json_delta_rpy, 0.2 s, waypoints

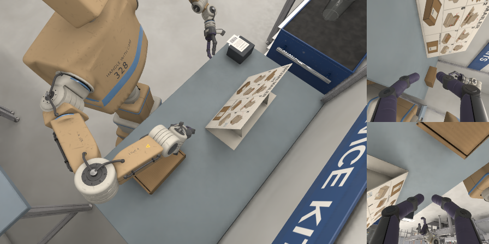R 373 -160 207, -2 50 -86, -100 -6 0, 13, tips 0 -15 146, 0 15 147. L 385 324 125, 33 -89 -32, 32 -21 92, 31, tips 0 24 146, 0 -23 147. Base. Camera 469 -441 1049, -12 34 -93, 95 30 -1

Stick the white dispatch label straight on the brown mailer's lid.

{"right": {"position": {"x": 3.3, "y": 9.4, "z": 0.0}, "rotation": {"roll": -0.4, "pitch": 0.1, "yaw": 0.1}, "grip": 0.11, "thumb": {"thumb_x": 0.0, "thumb_y": -0.3, "thumb_z": 0.2}, "index": {"index_x": 0.0, "index_y": 0.2, "index_z": -0.8}}, "left": {"position": {"x": 2.0, "y": 6.9, "z": -4.0}, "rotation": {"roll": -0.5, "pitch": 0.2, "yaw": 0.3}, "thumb": {"thumb_x": 0.0, "thumb_y": 0.6, "thumb_z": -0.3}, "index": {"index_x": 0.0, "index_y": 0.4, "index_z": -0.2}}, "base": {"forward": 36.2, "left": 84.6, "turn_left": 4.1}}
